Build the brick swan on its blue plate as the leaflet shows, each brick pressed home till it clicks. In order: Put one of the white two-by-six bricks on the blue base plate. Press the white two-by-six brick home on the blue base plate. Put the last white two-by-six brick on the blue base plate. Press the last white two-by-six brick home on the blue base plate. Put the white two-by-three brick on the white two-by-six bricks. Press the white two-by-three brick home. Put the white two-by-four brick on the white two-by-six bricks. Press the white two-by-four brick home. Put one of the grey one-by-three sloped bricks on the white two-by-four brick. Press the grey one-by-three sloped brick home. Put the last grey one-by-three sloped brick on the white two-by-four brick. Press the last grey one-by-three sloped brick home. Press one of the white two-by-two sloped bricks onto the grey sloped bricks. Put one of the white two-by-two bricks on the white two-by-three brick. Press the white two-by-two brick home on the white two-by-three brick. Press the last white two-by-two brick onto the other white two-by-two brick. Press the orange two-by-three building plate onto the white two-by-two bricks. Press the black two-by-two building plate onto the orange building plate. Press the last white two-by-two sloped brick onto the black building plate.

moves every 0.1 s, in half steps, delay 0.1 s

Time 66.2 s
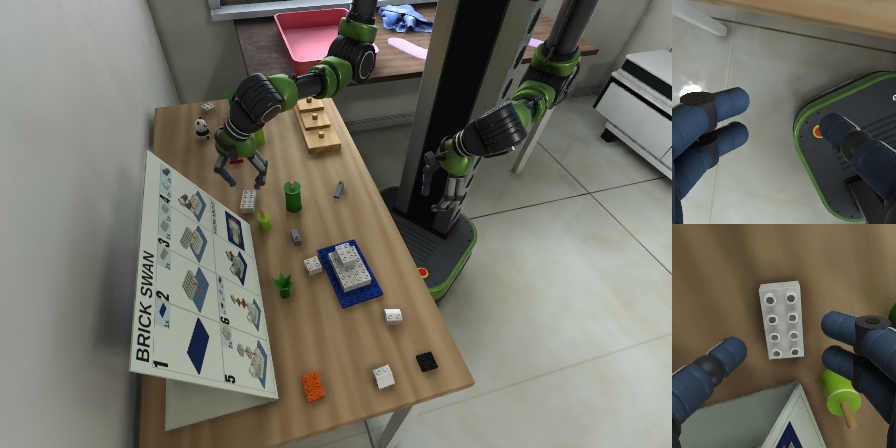C549 R447659421502600500600498502045t500469645i512530647m488531647e513614491 L561657407477596483464508593042t500530646i512471647m488471647e632616467

hold
hold
hold
R500514500
R500528498
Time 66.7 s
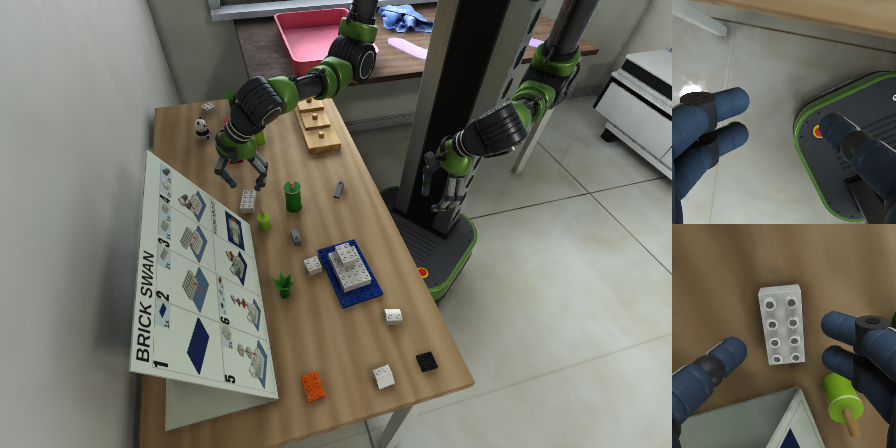C549 R447660421502600500600498502045t500469645i512530647m488531647e513614491 L561657407477596483464508593042t500530646i512471647m488471647e632616467

R500540498
R500542500
R502538500
R502530502
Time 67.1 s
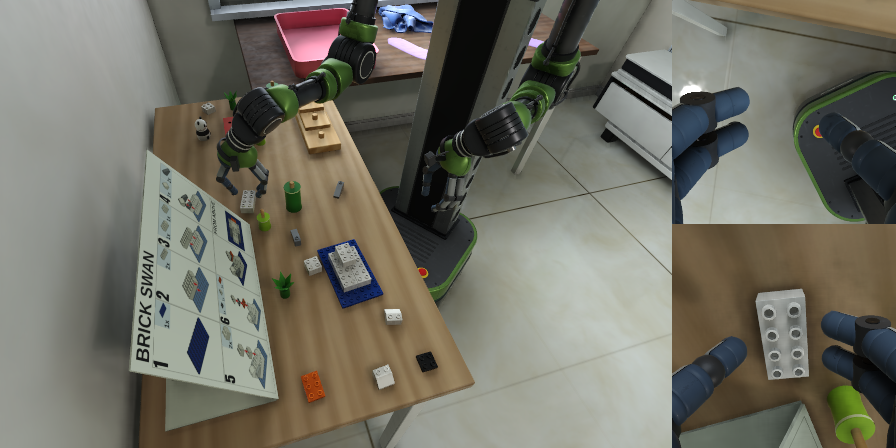C549 R447666420502600500600498502045t500469645i512530647m488531647e513614491 L561657407477596483464508593042t500530646i512471647m488471647e632616467

R502524502
R502518502
R500512502
R500504500
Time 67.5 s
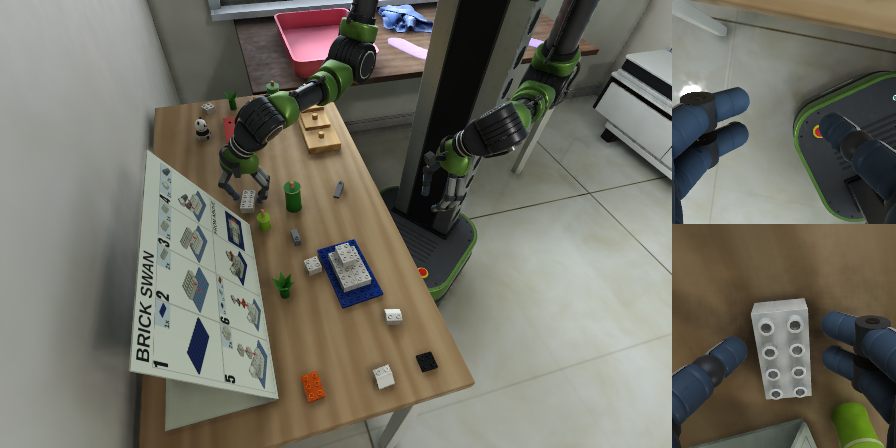C549 R447671420502600500600498502045t500469645i512530647m488531647e513614491 L561657407477596483464508593042t500530646i512471647m488471647e632616467

hold
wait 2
Rt500505500i500495500m500495500
hold
Ri500495500m500495500
